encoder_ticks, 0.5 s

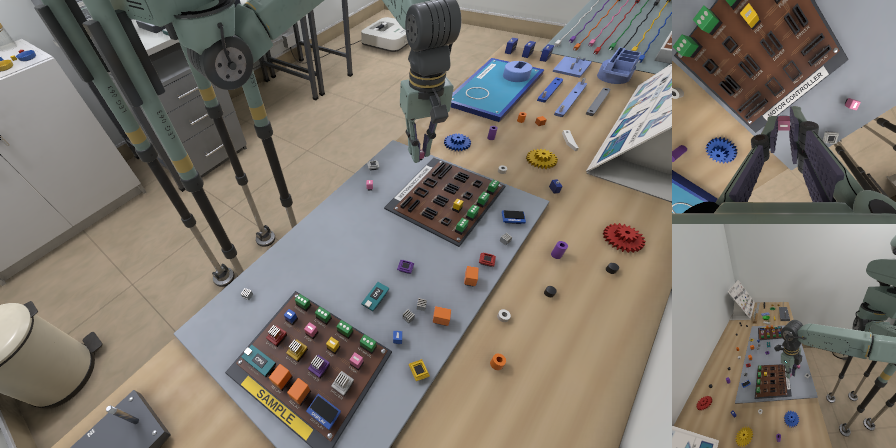R joints -75 110 90 114 72 82 5, 652 126 87, -1 0 -100, -68 -73 0, 14. Torso joints 613. Base. Camera 931 -441 570, -47 47 -75, 78 61 -10
1198,3294,3075,3340,2865,2984,2110,14,613,0,0,2048

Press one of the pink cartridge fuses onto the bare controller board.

1306,3303,3126,3203,2856,2976,1912,7,613,0,0,2048
